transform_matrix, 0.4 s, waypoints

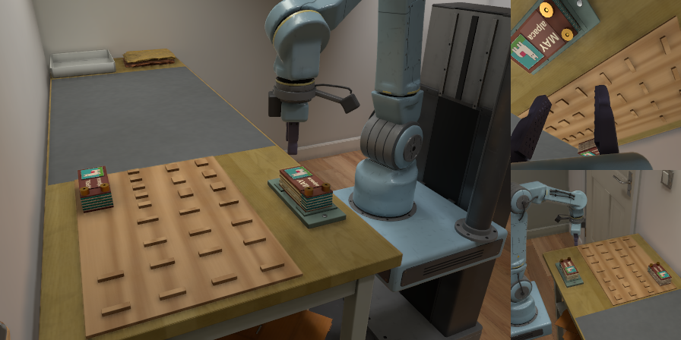R 393 136 944, 1 0 -100, 40 92 0, 50. Camera 714 749 1247, -34 -83 -45, -92 38 -1
matrix: -0.918 0.397 0.007 0.393 0.397 0.918 -0.001 0.136 -0.007 0.001 -1.000 0.944; gripper: 0.050

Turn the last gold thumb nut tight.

matrix: -0.919 0.394 0.007 0.397 0.394 0.919 0.002 0.137 -0.006 0.005 -1.000 0.965
